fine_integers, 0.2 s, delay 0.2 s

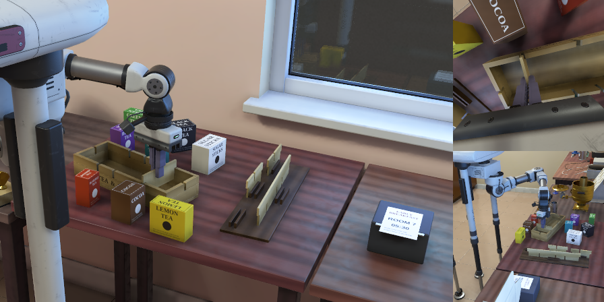R 610 -21 72, -1 0 -100, 12 99 0, 4. Base. Camera -507 -817 750, 80 44 -41, 50 -86 5
60972,-2089,7168,-1821,-31295,-10,395,0,0,0

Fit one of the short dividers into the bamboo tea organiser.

60965,-2110,6074,-1820,-31296,-10,12,-24,8,0
